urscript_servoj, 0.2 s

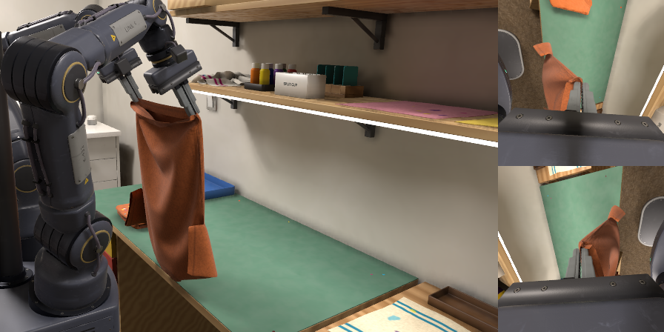R joints -24 -11 18 94 -30 87 -55, 339 -160 488, 49 0 -87, -87 0 -49, 2. L joints -15 -12 26 94 -28 85 -55, 337 153 488, 49 0 -87, 87 0 49, 2. Torso joints 522. Base. Camera -155 -1041 615, 58 78 -24, 81 -59 4
servoj([-0.4135, -0.1996, 0.3155, 1.6344, -0.5219, 1.5098, -0.9538]) # right
rq_move(250) # right
servoj([-0.2572, -0.2078, 0.4525, 1.6372, -0.4880, 1.4907, -0.9673]) # left
rq_move(250) # left
set_torso([0.522])
set_base([0.000, 0.000, 0.0000])

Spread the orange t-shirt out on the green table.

servoj([-0.4176, -0.2022, 0.3246, 1.6141, -0.5248, 1.5325, -0.9533]) # right
rq_move(255) # right
servoj([-0.2611, -0.2156, 0.4594, 1.6220, -0.4905, 1.5052, -0.9681]) # left
rq_move(255) # left
set_base([0.000, 0.000, -0.0001])
